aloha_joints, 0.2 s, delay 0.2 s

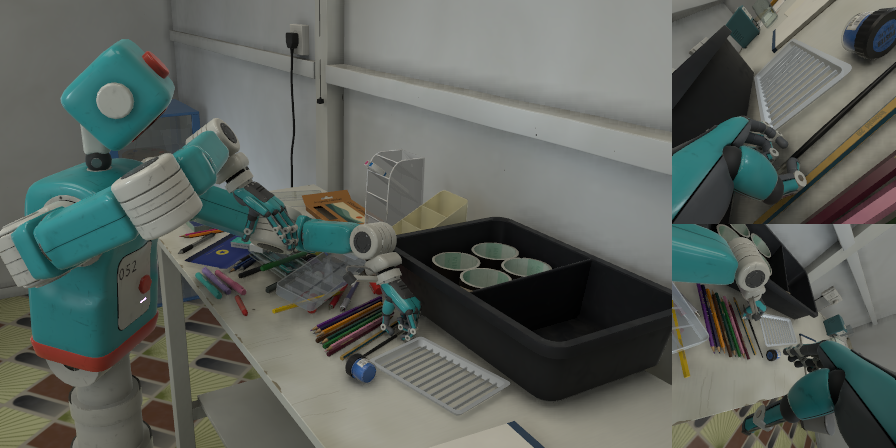R joints 121 10 -82 112 -99 100 -79, 297 48 178, 0 0 -100, 100 0 0, 63, tips 10 -8 81, 14 69 82, 3 70 83, -8 70 80, -19 69 68. L joints 65 29 -47 64 65 -63 1, 482 120 2, -8 -17 -98, -92 39 0, 6, tips 11 -19 72, 11 -43 73, 4 -28 49, -7 -27 43, -14 -26 39. Torso joints 315. Camera 666 -821 541, -27 90 -34, 96 29 0
[1.143, 0.502, -0.827, 1.115, 1.129, -1.093, 0.014, 0.10, 0.011, -0.019, 0.072, 0.011, -0.043, 0.073, 0.004, -0.028, 0.049, -0.007, -0.027, 0.043, -0.014, -0.026, 0.039, 2.112, 0.173, -1.438, 1.961, -1.728, 1.737, -1.381, 1.00, 0.010, -0.008, 0.081, 0.014, 0.069, 0.082, 0.003, 0.070, 0.083, -0.008, 0.070, 0.080, -0.019, 0.069, 0.068, 0.315]

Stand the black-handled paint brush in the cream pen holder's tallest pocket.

[1.143, 0.502, -0.826, 1.114, 1.129, -1.092, 0.014, 0.00, 0.011, -0.025, 0.072, 0.013, -0.033, 0.073, 0.004, -0.028, 0.050, -0.007, -0.027, 0.043, -0.014, -0.026, 0.039, 2.112, 0.173, -1.438, 1.961, -1.728, 1.737, -1.381, 1.00, 0.010, -0.008, 0.081, 0.014, 0.069, 0.082, 0.003, 0.070, 0.083, -0.008, 0.070, 0.080, -0.019, 0.069, 0.068, 0.315]
